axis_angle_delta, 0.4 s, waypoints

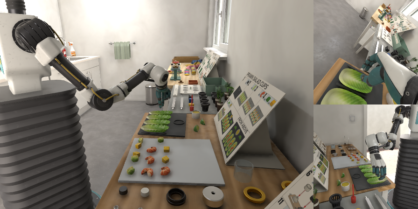R 580 -222 60, 0 0 -100, 77 63 0, 18, tips 15 31 124, 24 63 125, 7 64 125, -10 41 65, -21 40 59. Base. Camera -145 -1049 434, 61 73 -32, 76 -65 -2

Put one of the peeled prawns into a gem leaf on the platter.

position: 0.0 0.0 0.4; rotation: 0.35 0.94 0.03 0.1; gripper: 2.1; thumb: 0.0 -0.6 0.2; index: -0.1 0.7 0.2; middle: 0.0 -0.4 -0.3; ring: 0.0 -0.1 0.1; little: 0.0 -0.1 0.1
base: 0.0 0.0 0.0
